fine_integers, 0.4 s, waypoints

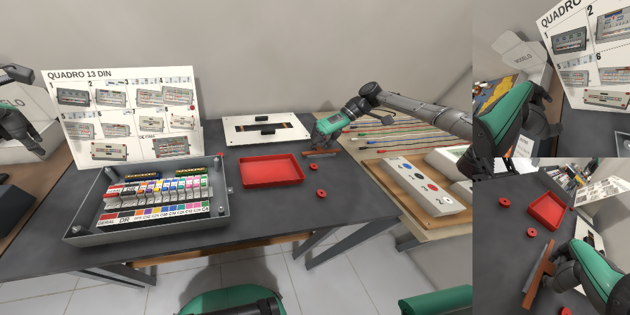R 538 -408 22, -1 0 -100, 0 100 0, 18, tips 15 24 125, 15 71 125, 6 43 74, -10 40 66, -22 39 60. L 525 437 150, 0 0 -100, -82 -58 0, 32, tips 15 -14 125, 15 -79 125, 6 -44 74, -10 -40 66, -21 -39 60. Base. Head -9 38. Camera 144 -13 426, 69 -12 -72, -15 -99 2
53839,-40792,2248,-19,-31353,59,1772,1455,2422,12459,1519,7075,12550,576,4313,7367,-1011,4040,6640,-2166,3908,5984,52459,43707,15001,27889,-14455,20,3232,1518,-1394,12450,1481,-7895,12542,628,-4357,7433,-961,-4041,6576,-2146,-3899,5953,0,0,0,-1553,6649

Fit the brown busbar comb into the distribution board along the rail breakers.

53856,-40791,2212,-26,-31356,67,0,1534,3673,12203,1588,5837,12310,677,4312,7117,-1011,4040,6340,-2066,3908,5684,52451,43725,14994,27888,-14454,22,3277,1520,-1403,12451,1483,-7912,12544,630,-4359,7364,-962,-4040,6585,-2140,-3910,5992,-1,0,-1,-1539,6639
